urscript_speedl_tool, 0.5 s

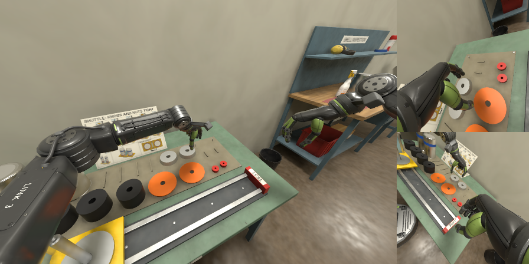R 342 291 366, -16 97 -18, -77 -1 64, 28, tips 15 25 124, 21 68 125, 4 69 125, -12 69 121, -28 71 109. L -15 409 510, 0 100 4, -35 4 -93, 73, tips 15 -3 124, 23 -91 126, 7 -91 126, -10 -41 66, -22 -39 59. Base. Head 0 34. Camera 621, 0 57 82, 100 0 0

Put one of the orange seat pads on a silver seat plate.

speedl(in_tool([-0.001, 0.000, 0.000, 0.00, 0.00, 0.00]), a=5) # right
rq_move(178) # right
set_thumb([0.000, 0.000, 0.000]) # right
set_index([0.000, 0.000, 0.000]) # right
set_middle([0.000, 0.000, 0.000]) # right
set_ring([0.000, 0.000, 0.000]) # right
set_little([0.000, 0.000, 0.000]) # right
speedl(in_tool([-0.008, 0.000, 0.142, 0.00, 0.02, 0.00]), a=5) # left
rq_move(62) # left
set_thumb([0.000, 0.000, 0.000]) # left
set_index([0.000, 0.000, 0.000]) # left
set_middle([0.000, 0.000, 0.000]) # left
set_ring([0.000, 0.000, 0.000]) # left
set_little([0.000, 0.000, 0.000]) # left
set_base([0.000, 0.000, 0.000])
set_head([0.00, 0.00])
